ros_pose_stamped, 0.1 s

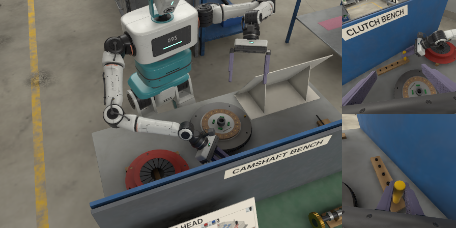R 670 -39 93, 64 46 -61, 58 -81 -1, 26. L 483 160 346, 57 -47 -67, -64 -77 0, 128. Base. Camera 1128 -548 1203, -58 30 -75, 51 86 -5
right_pose: {position: {x: 0.6701, y: -0.0387, z: 0.0929}, orientation: {x: -0.856, y: -0.274, z: -0.417, w: 0.138}}
right_gripper: {position: 0.0265}
left_pose: {position: {x: 0.4829, y: 0.1602, z: 0.3455}, orientation: {x: 0.859, y: -0.311, z: 0.383, w: 0.138}}
left_gripper: {position: 0.1280}
base: {forward: 0.0000, left: 0.0000, turn_left: 0.000}

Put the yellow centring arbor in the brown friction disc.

right_pose: {position: {x: 0.6701, y: -0.0387, z: 0.1029}, orientation: {x: -0.856, y: -0.273, z: -0.418, w: 0.138}}
right_gripper: {position: 0.0003}
base: {forward: -0.0001, left: 0.0000, turn_left: 0.000}
